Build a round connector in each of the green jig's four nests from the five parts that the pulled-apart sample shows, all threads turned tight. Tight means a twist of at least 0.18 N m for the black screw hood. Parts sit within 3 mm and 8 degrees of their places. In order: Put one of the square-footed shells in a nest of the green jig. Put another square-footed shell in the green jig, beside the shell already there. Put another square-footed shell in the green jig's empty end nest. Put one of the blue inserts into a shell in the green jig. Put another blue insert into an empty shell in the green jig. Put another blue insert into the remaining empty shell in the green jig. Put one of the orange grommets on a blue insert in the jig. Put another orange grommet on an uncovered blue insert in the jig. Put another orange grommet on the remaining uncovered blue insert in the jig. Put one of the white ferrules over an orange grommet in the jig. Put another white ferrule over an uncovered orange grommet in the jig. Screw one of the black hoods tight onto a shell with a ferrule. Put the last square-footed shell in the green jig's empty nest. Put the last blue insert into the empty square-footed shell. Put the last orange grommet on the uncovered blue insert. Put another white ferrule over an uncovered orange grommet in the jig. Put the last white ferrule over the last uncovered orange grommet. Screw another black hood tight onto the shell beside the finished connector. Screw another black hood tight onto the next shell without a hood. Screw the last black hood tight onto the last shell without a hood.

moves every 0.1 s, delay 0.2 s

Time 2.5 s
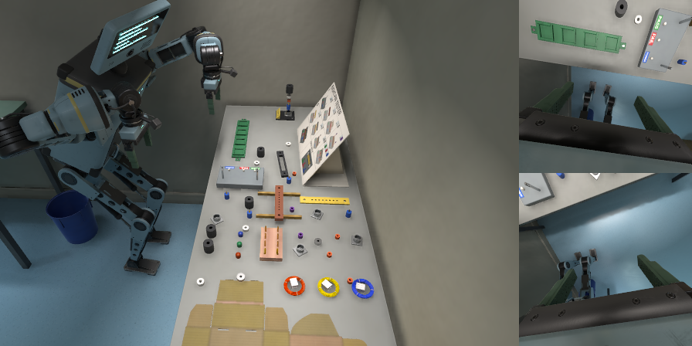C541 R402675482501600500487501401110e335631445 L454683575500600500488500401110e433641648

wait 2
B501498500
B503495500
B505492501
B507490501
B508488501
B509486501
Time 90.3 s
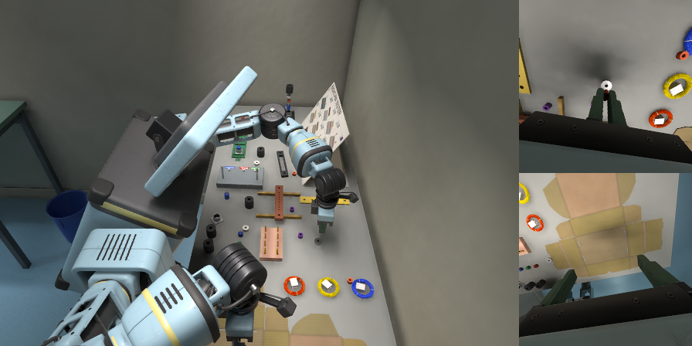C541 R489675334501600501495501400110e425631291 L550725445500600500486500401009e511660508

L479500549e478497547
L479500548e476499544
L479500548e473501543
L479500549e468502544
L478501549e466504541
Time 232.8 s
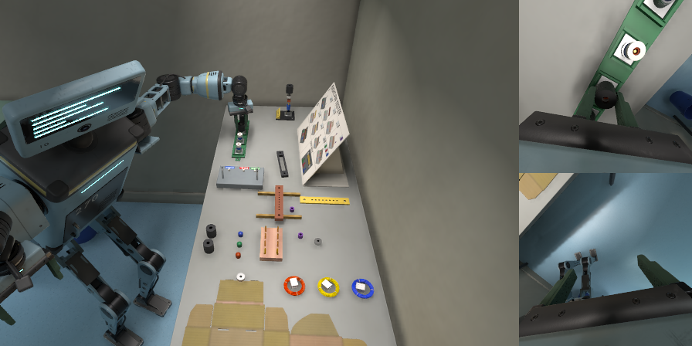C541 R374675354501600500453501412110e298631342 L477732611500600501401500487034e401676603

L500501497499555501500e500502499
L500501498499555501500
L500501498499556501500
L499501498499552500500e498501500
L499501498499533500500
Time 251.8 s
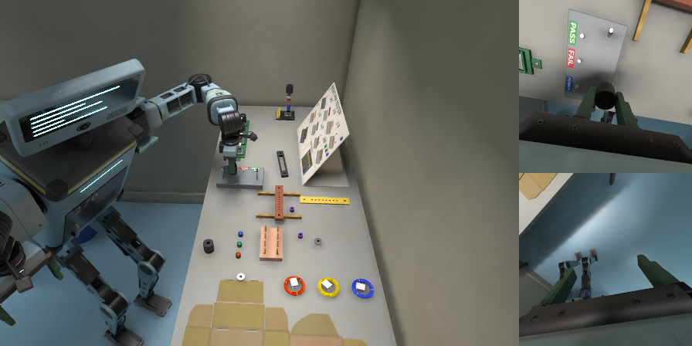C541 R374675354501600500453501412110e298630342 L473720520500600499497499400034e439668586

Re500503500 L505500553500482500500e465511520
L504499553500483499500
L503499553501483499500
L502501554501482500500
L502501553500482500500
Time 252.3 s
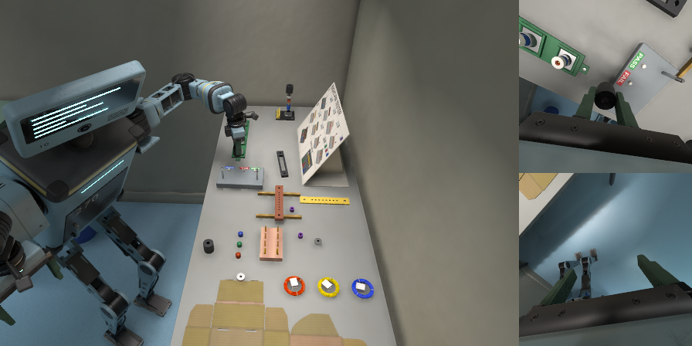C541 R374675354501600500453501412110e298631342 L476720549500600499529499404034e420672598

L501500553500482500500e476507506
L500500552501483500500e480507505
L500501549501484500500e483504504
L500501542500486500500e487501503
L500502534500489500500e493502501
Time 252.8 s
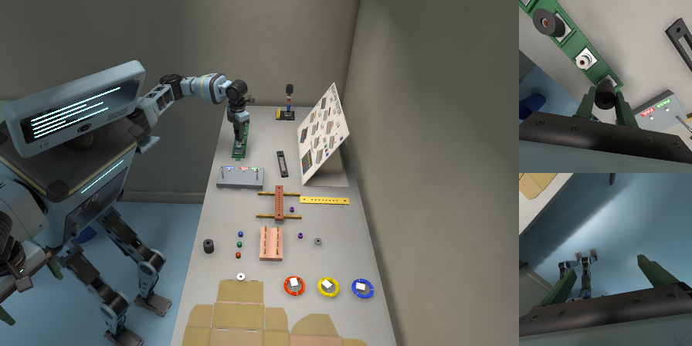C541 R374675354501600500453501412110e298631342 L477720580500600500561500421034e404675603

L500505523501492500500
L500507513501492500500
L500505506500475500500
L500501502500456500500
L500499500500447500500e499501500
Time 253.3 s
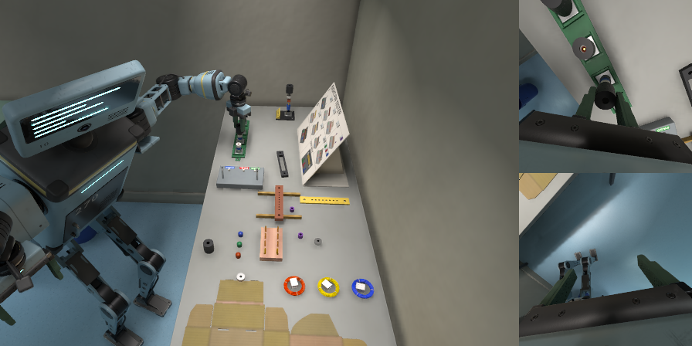C541 R374675354501600500453501412110e298631342 L476722591500600500575500434034e401676603

L500500499500445499500
L500500500500444500500e499502500
L500500500500444500500
L500500500500445500500e501504499
L500500500500448500500
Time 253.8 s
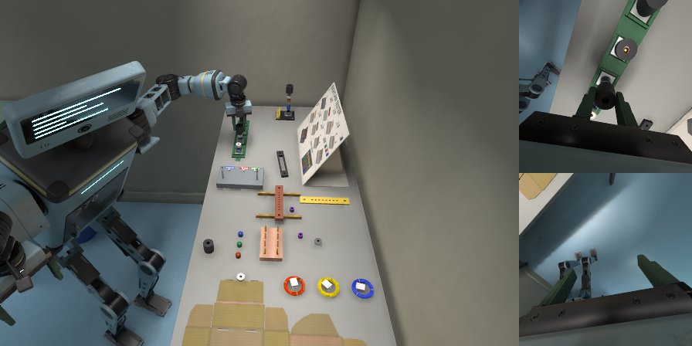C541 R374675354501600500453501412110e298631342 L476722591500600500596500528034e401676603

L500500500500460499500
L500500500500475500500
L500500500500488500500
hold
L500500500
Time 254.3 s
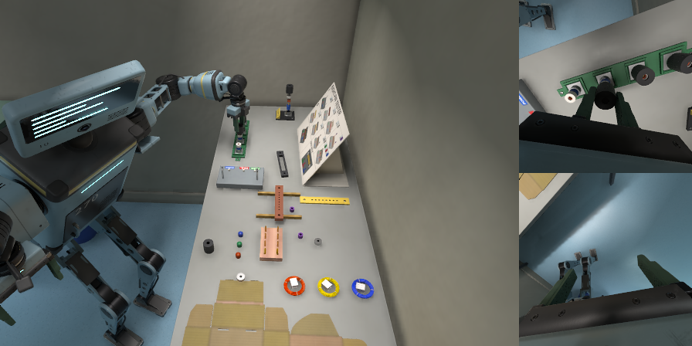C541 R374675354501600500453501412110e298631342 L476722591500600500553500585034e401676603

L500500500500500500500
hold
L499503499
L499506499
L499506499
L500506500
L500508500
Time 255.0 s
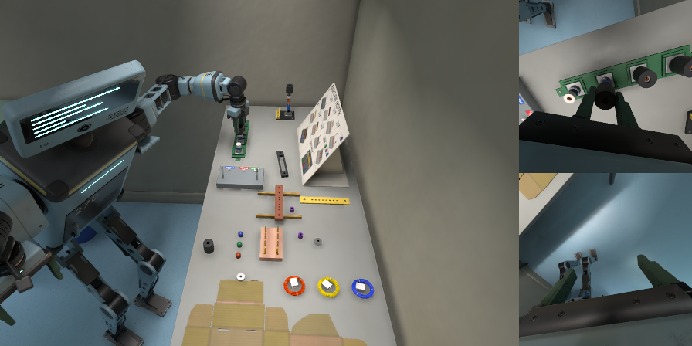C541 R374675354501600500453501412110e298631342 L476724591500600500553500585034e401676603

L500510500e498503500
L500511500e498504500
L500510500
L500510500
L500510500500504500500
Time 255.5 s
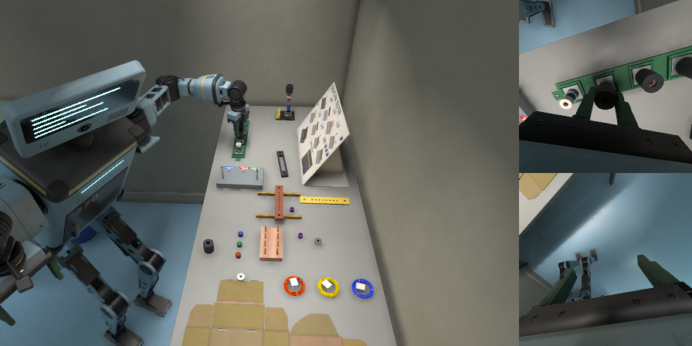C541 R374675354501600500453501412110e298631342 L476729591500600500553500585034e400677603

L500507500500523500500
L500503500500543501500e500499500
L500502499500554500500
L500502499499556500500e499501500
L500502499499556500500
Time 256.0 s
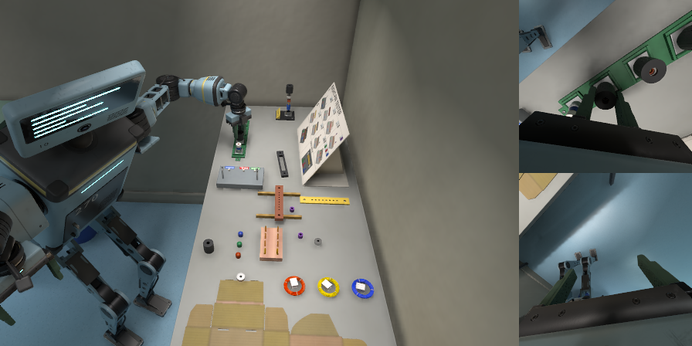C541 R374675354501600500453501412110e298631342 L476732591500600501588500547034e400676604

L500502499500556501500e500499500
L500502499500557501500
L500502499499557501500e499500500
L500501499499556500500
L500501499499556500500e499500500
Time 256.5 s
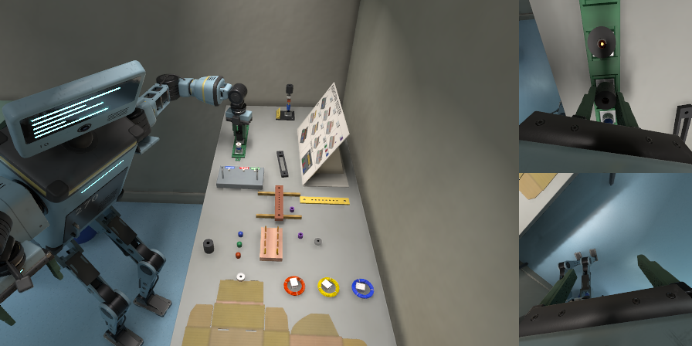C541 R374675354501600500453501412110e298631342 L476732591500600500590500456034e401676603

L500501499500556500500
L500501499500556500500e499500500
L500501499500556501500
L500501499500556501500e500500500
L500502499500556500500
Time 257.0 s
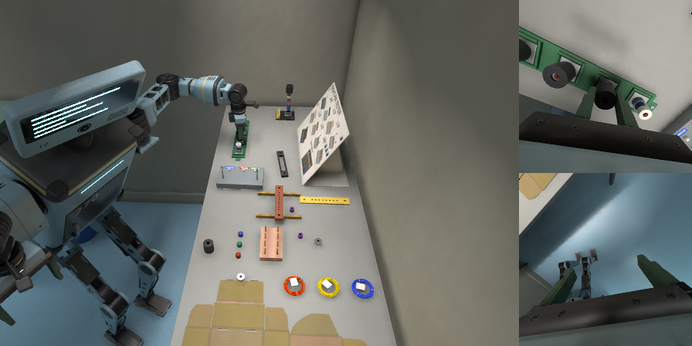C541 R374675354501600500453501412110e298631342 L477732591500600500508500400034e401676604

L500502499500556500500e500501499
L500502499500556501500
L500502499500557501500
L500502498500556500500e500499499
L500502498500556500500
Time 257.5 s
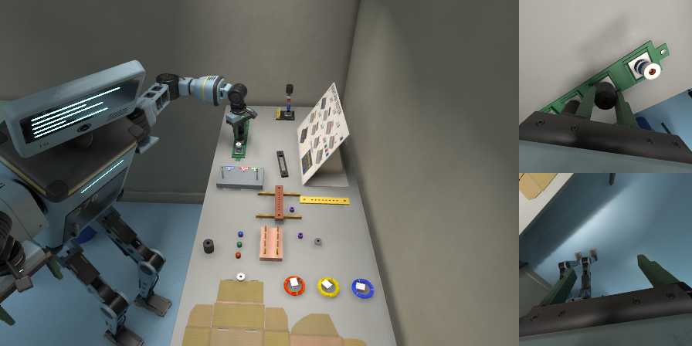C541 R374675354501600500453501412110e298631342 L477732591500600500419500442034e401675604

L500502499500557501500e500501501
L499502499500557501500
L499502499500556500500e499500501
L499502499500556500500
L499502499499556500500e500500501
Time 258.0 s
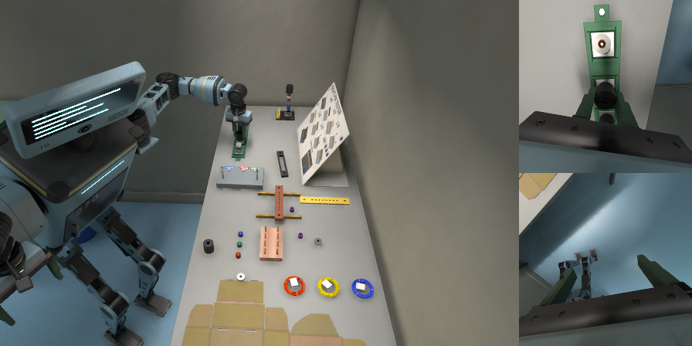C541 R374675354501600500453501412110e298631342 L476732591500600501409500541034e401675604

L500502499500555500500
L500502499500551500500e500501501
L499502499500544500500
L499502499499527500500
hold
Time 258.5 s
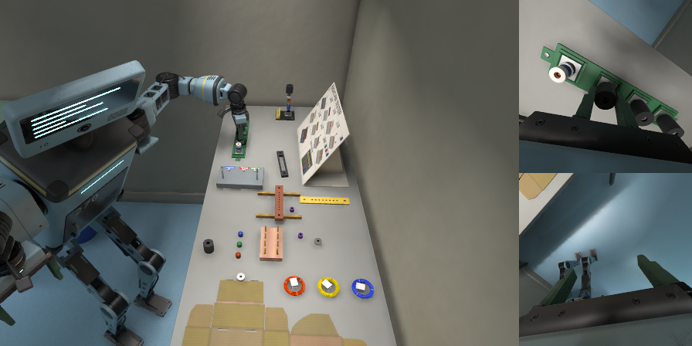C541 R374675354501600500453501412110e298631342 L476732591500600501483499599034e400674604

hold
hold
L500502498500478500510e501502501
L500502498500454500500
L500501499499445500500e500501501
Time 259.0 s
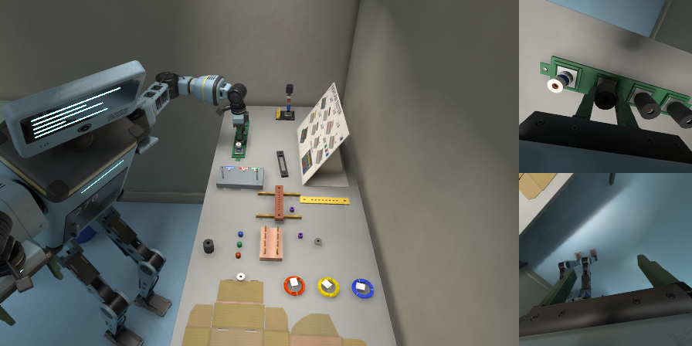C541 R374675354501600500453501412110e298631342 L476732591501600500495500600034e400674604

L500500500499445500500
L500500501500445500500e500502501
L500500500500444500500
L500500500500444500500e500502501
L500499500500445500500
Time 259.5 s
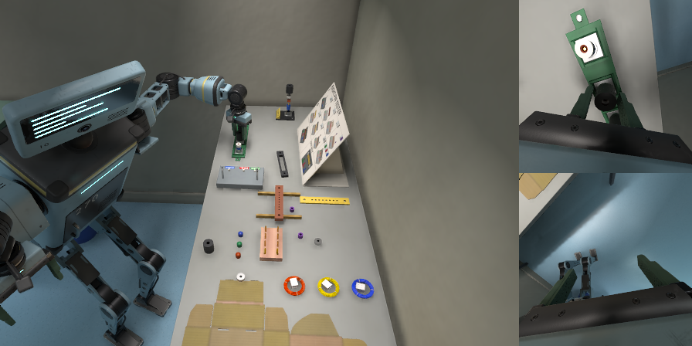C541 R374675354501600500453501412110e298631342 L476733591500600500413500549044e400674604

Re500500499 L500500500500444500500e500503500
L500500500500444500500
L500500500500444500500
L500500500500445500500e500502499
L500500500500445500500
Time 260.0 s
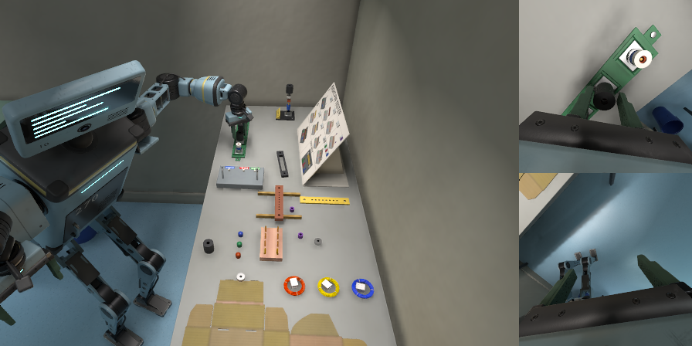C541 R374675354501600500453501412110e298631342 L476733591500600500414500449044e400675604

L500500500500445500500e499501500
Re499497502 L501500500500444500500
L501500500500444500500
L500500500500445499500e498502500
L500500500500445499500
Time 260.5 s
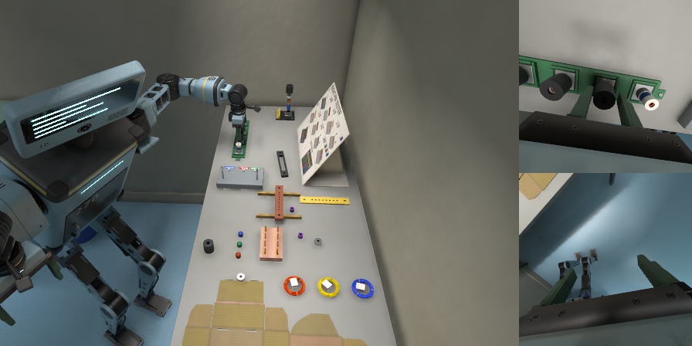C541 R374675354501600500453501412110e298631342 L476733591499600500500500400044e401675603

L500500500499444500500e498502500
L500500500499444500500
Re500499500 L500500500500445500500e500503500
L500500500500445500500
L500500500500444500500e499501500
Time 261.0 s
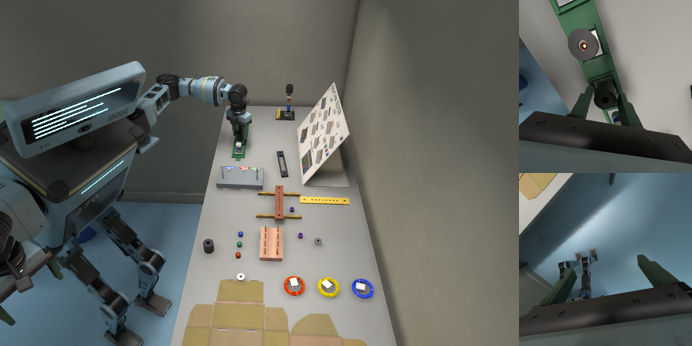C541 R374675354501600500453501412110e298631343 L476733591500600500586500450044e401676603

L500500500500448500500
L500500500500465500500
L500500500500488500488
L500500500500518500500e499502500
L500500500500543500500
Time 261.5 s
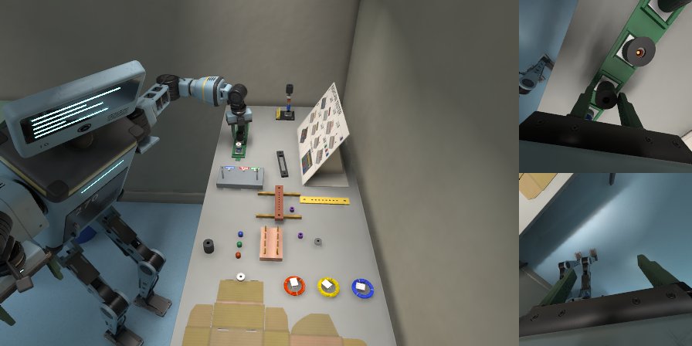C541 R374675354501600500453501412110e298630343 L476733591500600500596500529044e401676603

L500500500500554500497e499500500
L500500500500556500500
L500501500500556500500e499500500
L500501499500555500500
L501500499500555500500e499500500
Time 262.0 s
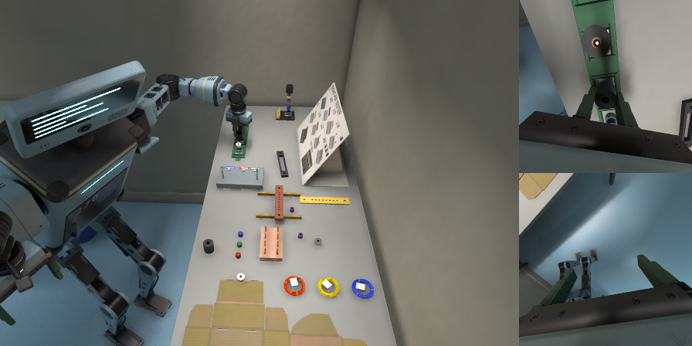C541 R374675354501600500453501412110e298631343 L476733591500600500580500441033e401676604

L501500499500556500500
L501501499500556500500e501501499
L500501499500556500500
L501501499499556500500e500500500
L500501498499556500500
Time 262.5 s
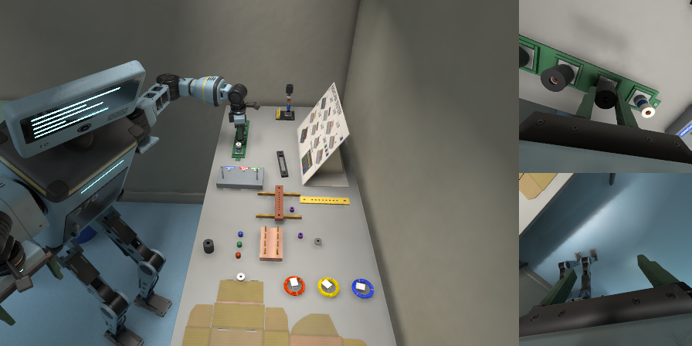C541 R374675354501600500453501412110e298630343 L476733591500600501501501400033e401676604

L500501498500556500500e500499500
L500501498500556500500
L500501497499556501500e501501499
L500501497499555501500
L500501497499555500500
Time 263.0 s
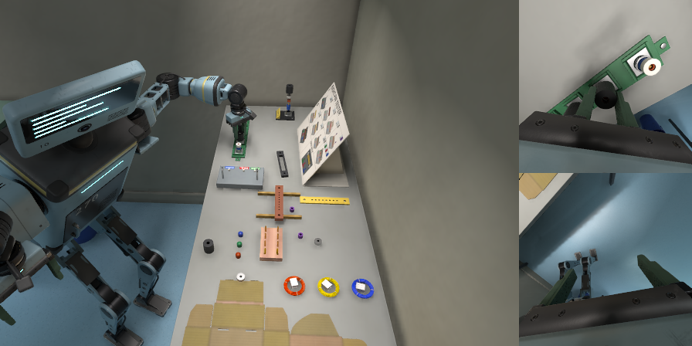C541 R374675354501600500453501412110e298630343 L477733592500600501409500458033e401675604

L499501497499556500500e500499501
L499501497499556501500
L499501497499556501500e500501501
L499501497499556501500
L498501497499556501500e500500501
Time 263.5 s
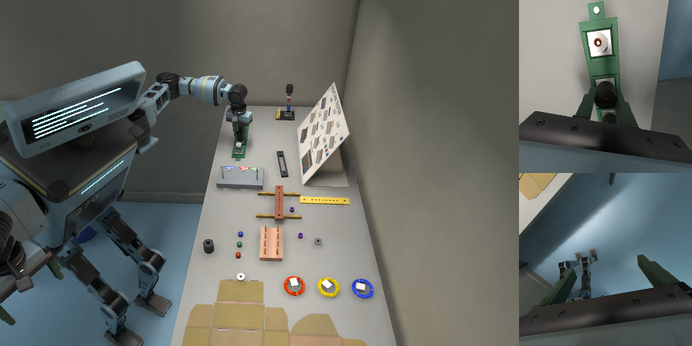C541 R374675354501600500453501412110e298631343 L477733592501600501418500557033e401674604

L498501497499556501500
L499501498499552501500e500501501
L499501498499536501500
L499501498499517500500
L499501498499506500500
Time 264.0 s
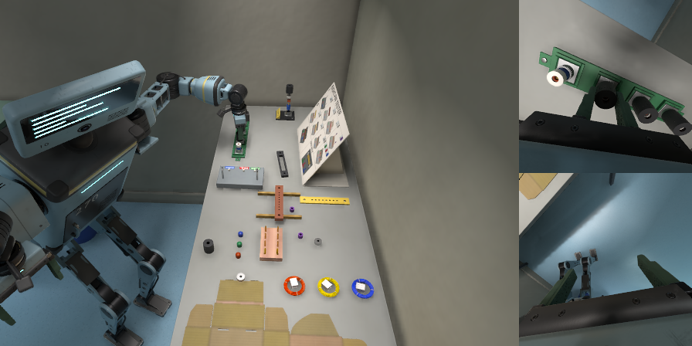C541 R374675354501600500453501412110e298630343 L477733591500600501495499600033e401674604

hold
hold
L499501498499476501510
L499501498499453501500e500501501
L499500500500445500500
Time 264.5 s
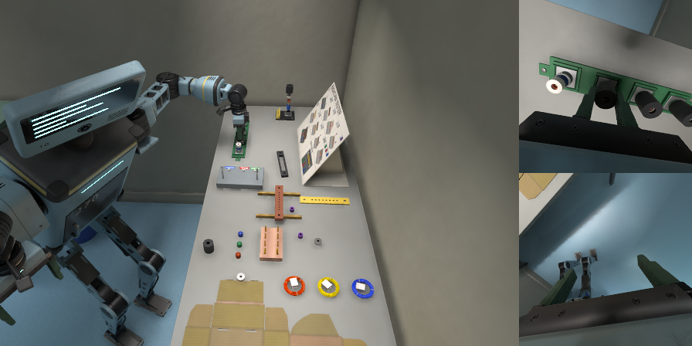C541 R374675354501600500453501412110e298630343 L477733591500600500488500599042e401674604

L500500501500444500500e499502501
L500500500500444500500
L500500500500444500500e500502501
L500500500500445500500
Re500499500 L500500500500445500500e499503500
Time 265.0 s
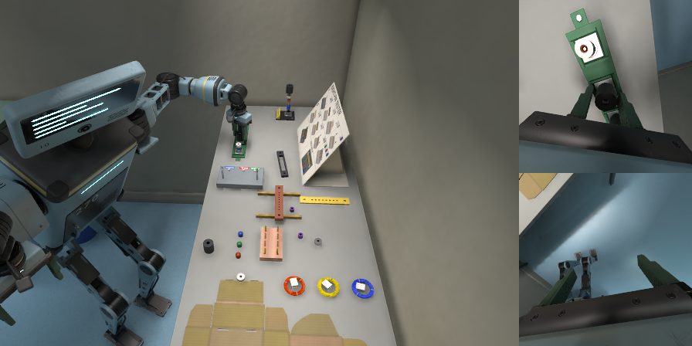C541 R374675354501600500453501412110e298631343 L476733591500600500413500549043e401674604

L500500500500444500500
L500500500500444500500
L500500500500445500500e499502499
L500500500500445499500
L500500500500444500500e500503499
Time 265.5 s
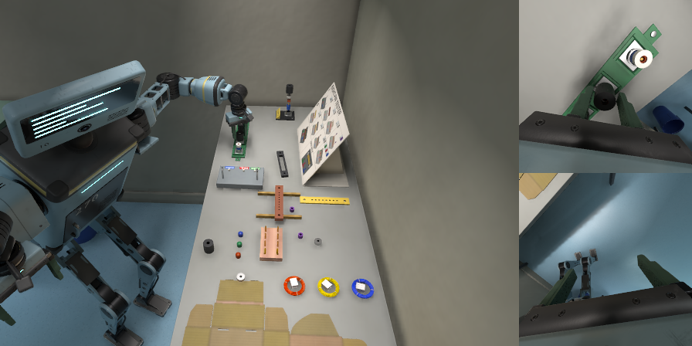C541 R374675354501600500453501412110e298630343 L476733591500600500413500450043e401674604

L500500500500444500500
L501500500500445500500
L500500500500445500500e499501500
L500500500500444500500
L500500500500444500500e499504499
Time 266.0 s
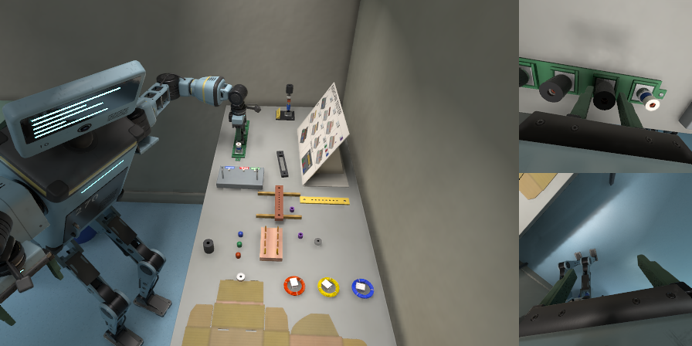C541 R374675354501600500453501412110e298631343 L477733591500600500509500400043e401675603

L500500500500445499500
L500500500500445499500
L499501500500444500500e500501500
L500499500499444500500
L500500500499444500500e499502500
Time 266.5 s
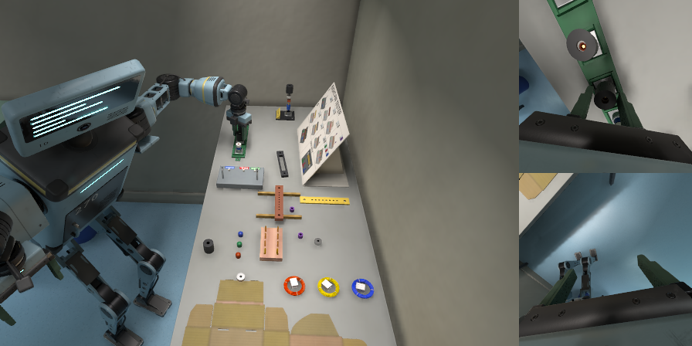C541 R374675354501600500453501412110e298630343 L476733591500600500586500448043e401676603

L500500500500448500500
L500500500500465500500
L500500500500487500488
L500500500500517500500e499502500
L500500500500542500500
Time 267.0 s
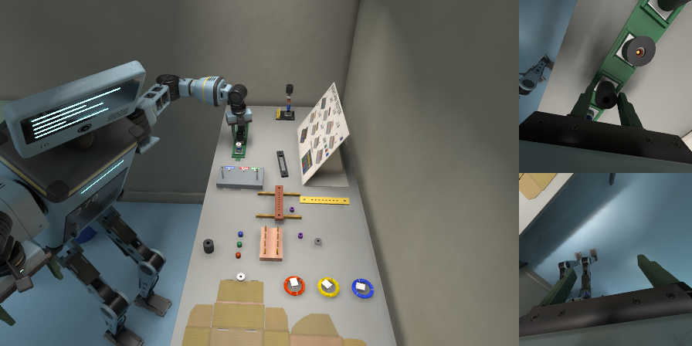C541 R374675354501600500453501412110e298630343 L476733591500600500596500529042e401676603

L500500500500553500500e499501500
L500500500500555500497
L500500500500556500500e501501499
L500500499500556500500
L501501499500556500500
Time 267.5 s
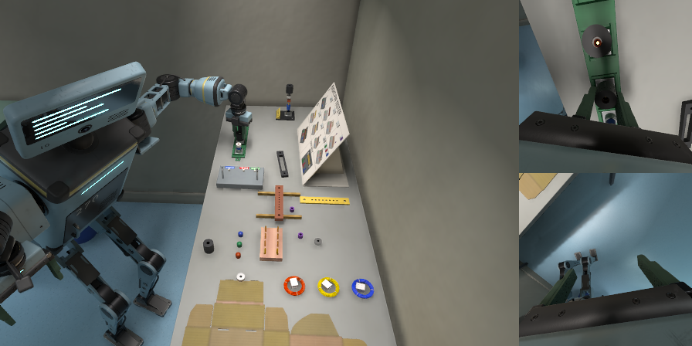C541 R374675354501600500453501412110e298631343 L476733591500600500587500450034e401676603

L500501499500556500500e500500500
L500500499500556500500
L500500499500555500500e499501500
L500500499500556500500
L500500498499556500500
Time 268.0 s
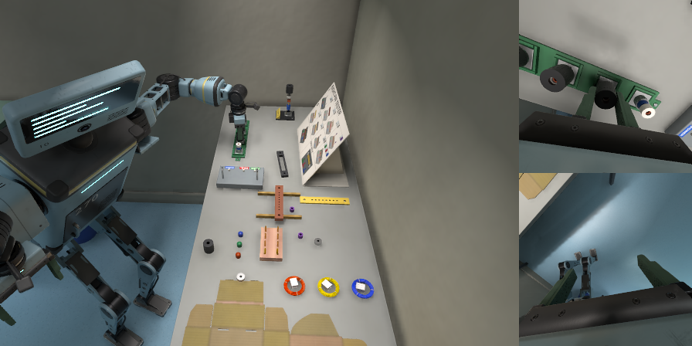C541 R374675354501600500453501412110e298630343 L476733591500600501501501400034e401676604

L500501498499555500500e501500499
L500501498499556500500
L500500497499556501500e502501499
L500501497500556501500
L500501497499556500500
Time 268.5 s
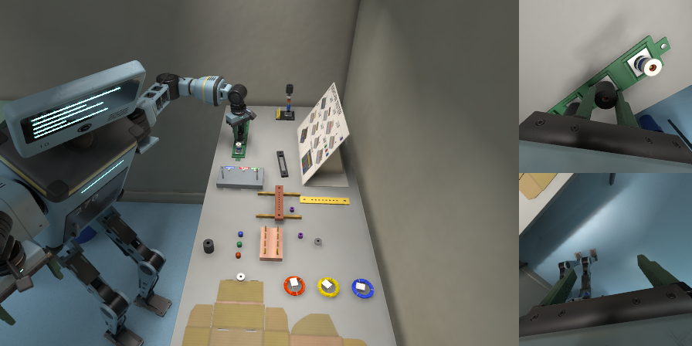C541 R374675355501600500453501412110e298630343 L476733592500600501414501449034e401675604

L499501497499556500500e499499500
L499501497499556501500
L499501497499556501500e500501501
L499501497499556501500
L498501497499556501500e500500501
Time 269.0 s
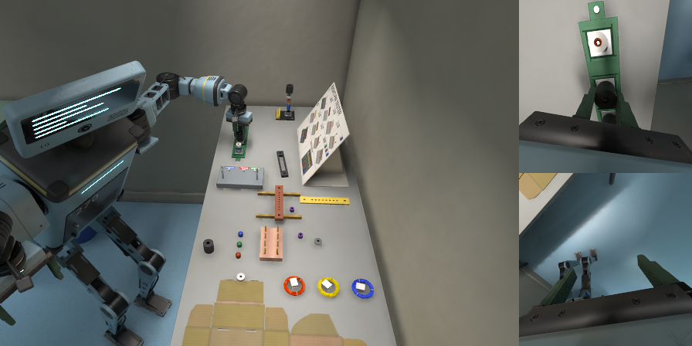C541 R374675354501600500453501412110e298631343 L477733592500600501412500548034e401674604

L498501497499555501500
L499501498499552501500e500501501
L499501498499536501500
L499501498499517501500
hold
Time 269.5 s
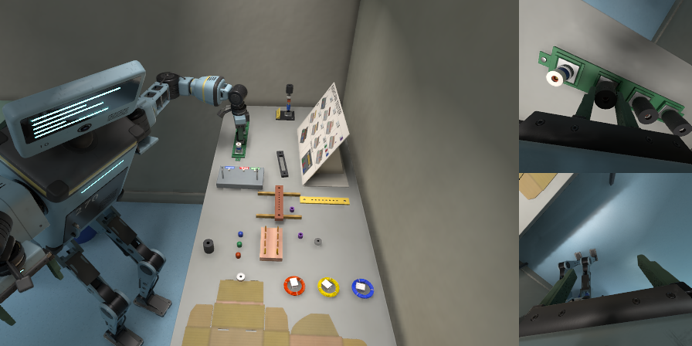C541 R374675354501600500453501412110e298630343 L477733591501600501491499600034e401674604

L498501498499501500500
hold
hold
L499501498499477501510
L499501498499454501500e501501501
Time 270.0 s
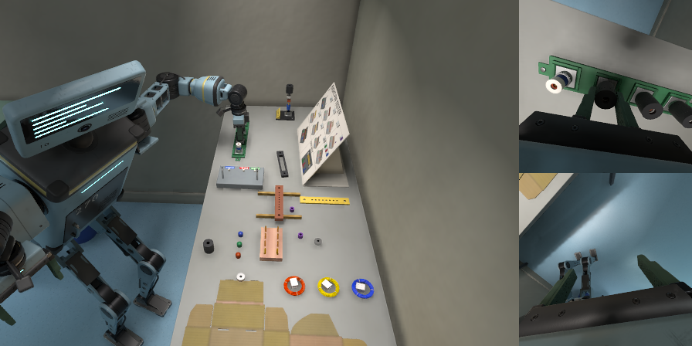C541 R374675354501600500453501412110e298630343 L477733591501600501500499600034e400674604

L499500499499444500500
L500500501499443500500e499502501
L500500501500444500500
L500500500500445500500e501502501
L500500499500445500500
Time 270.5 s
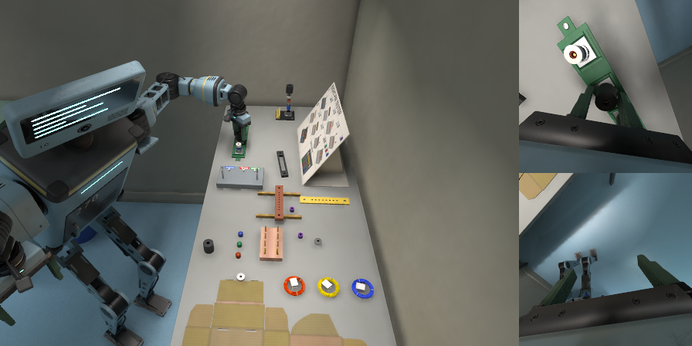C541 R374675354501600500453501412110e298630343 L476733591500600500424500565044e401674604

Re500500499 L500500500500444500500e500503500
L500500500500444500500
L500500500500445500500
L500500500500445500500e500502499
L500500500499444500500
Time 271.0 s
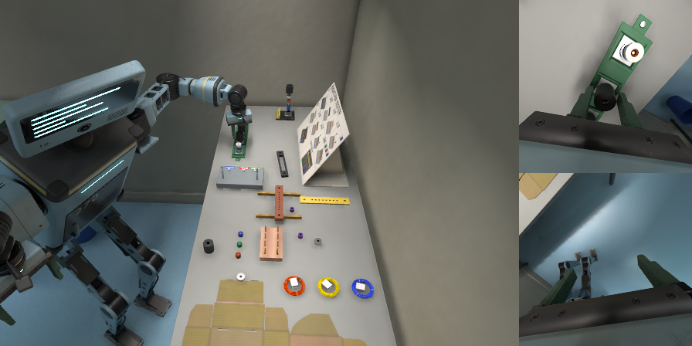C541 R374675354501600500453501412110e298630343 L476733591500600500405500468044e401675604

L500500500499444500500
L500500500500444500500e501502499
L500500500500445500500
L500500500500445500500
L500500500500444500500e501502499
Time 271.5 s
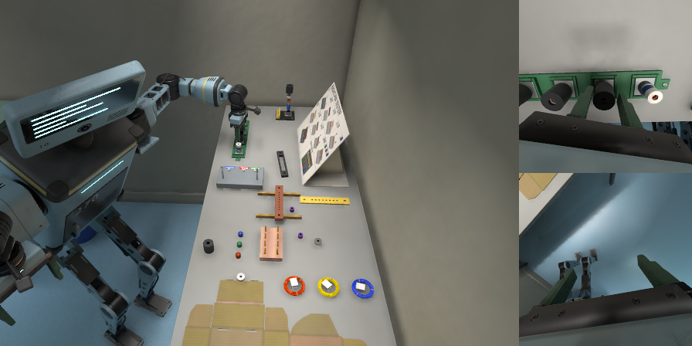C541 R374675354501600500453501412110e298631343 L477733591500600500489500401044e401676603

L500500500500444500500
L500500500500444500500e499502500
L500500500500445500500
L500500500500445499500e499502500
L500500500500444500500
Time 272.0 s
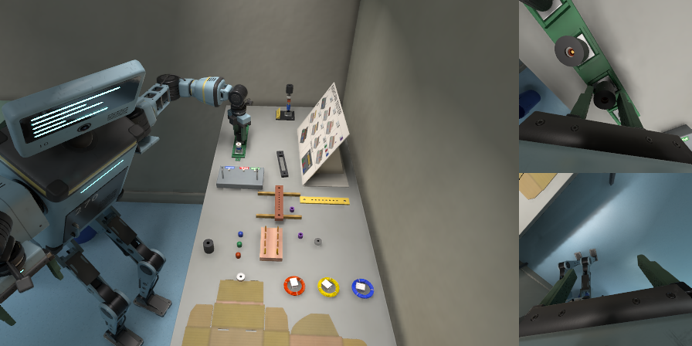C541 R374675354501600500453501412110e298631343 L476733591500600500580500440044e401676603

L500500500500444500500e499502500
L500500500500448500500
L500500500500465500500
L500500500500487500487
L500500500500517500500e498501500
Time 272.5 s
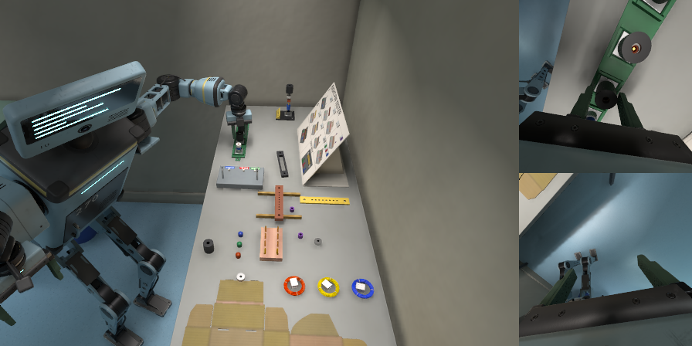C541 R374675354501600500453501412110e298631343 L476733591500600500596500527044e401676603

L500500500500542500500
L500500500500554500500e499501500
L500500500500556500500
L500500500500556500496e499500500
L500500500500555500500
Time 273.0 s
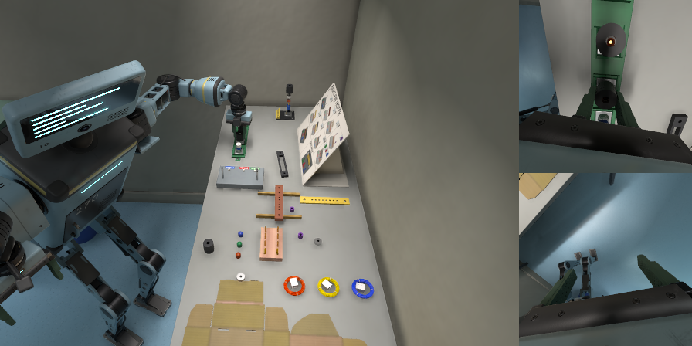C541 R374675354501600500453501412110e298631343 L476733591500600500595500469034e401676603

L501500500500555500500e499500500
L501500499500556500500
L501500499500557500500
L500500498500558500500e502500499
L501501498499558500500
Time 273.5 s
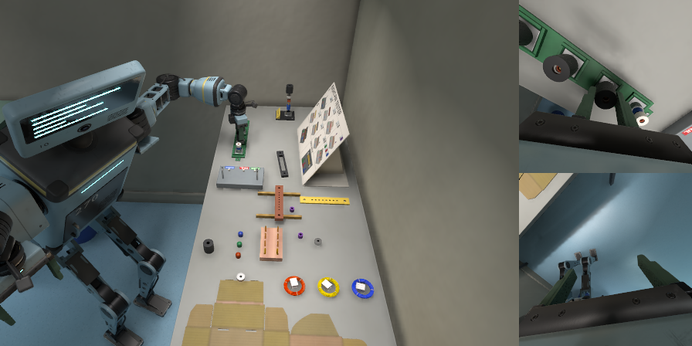C541 R374675354501600500453501412110e298631343 L476733591500600501514501401033e400675604

L502501498499559500500e501500500
L501501497500559500500
L501502497500559500500e501499499
L501502497500559501500
L500502497500558501500e502500499
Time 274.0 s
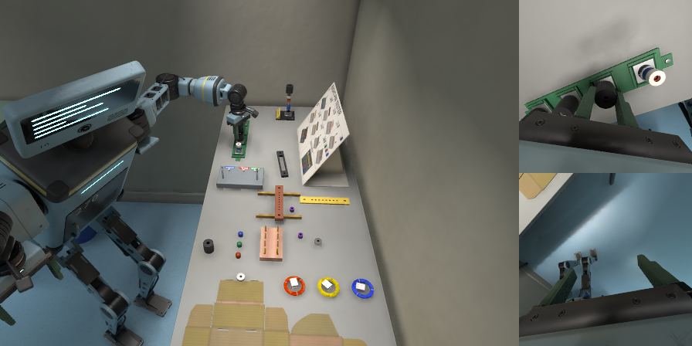C541 R374675354501600500453501412110e298631343 L476733592501600501421501438033e400675604

L500502498500558501500
L499502499500558501500e500500501
L500502499500559500500
L500502499500559500500e499500501
L501502500500558500500
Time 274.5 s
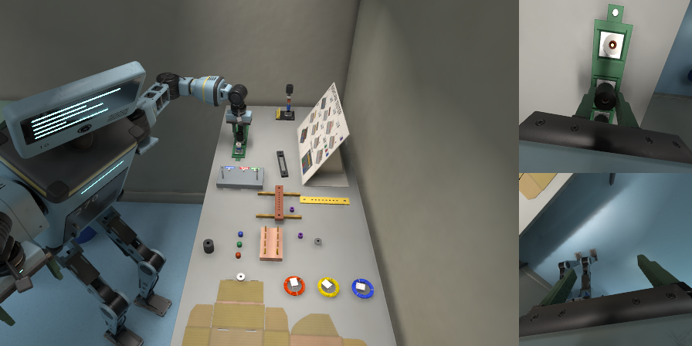C541 R374675354501600500453501412110e298631343 L476733591500600500403500526034e401675603

L501503501500554500500e500500501
L502503500500538500500
L502503500500520500500
hold
L502503499500505500500
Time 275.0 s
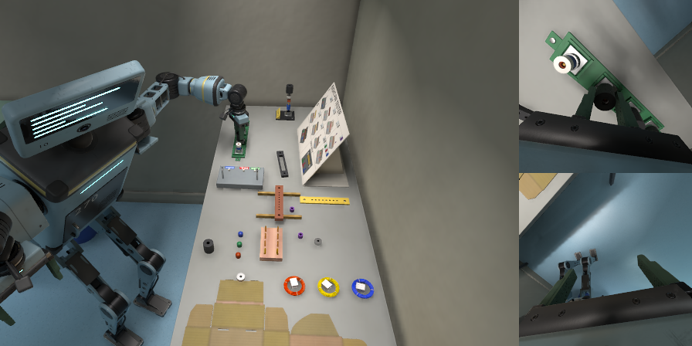C541 R374675354501600500453501412110e298631343 L476733591500600500454500589034e400674604

hold
hold
L502503499500503500512
hold
hold
